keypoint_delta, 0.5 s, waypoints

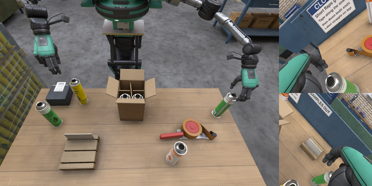R -362 440 494, -2 100 -2, 27 -1 -96, 57, tips 15 11 124, 23 83 126, 7 82 125, -10 40 66, -21 39 60. L 526 561 456, 0 100 0, -5 0 100, 68, tips 15 -6 124, 24 -89 126, 6 -88 125, -10 -40 66, -22 -39 59. Base. Camera 784, 2 78 62, 100 -3 0

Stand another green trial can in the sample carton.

R500500500t500500500i500500500m500500500r500500500l500500500 L500528499500500490499500509t500495500i500504500m500505500r500500500l500500500 B500500500
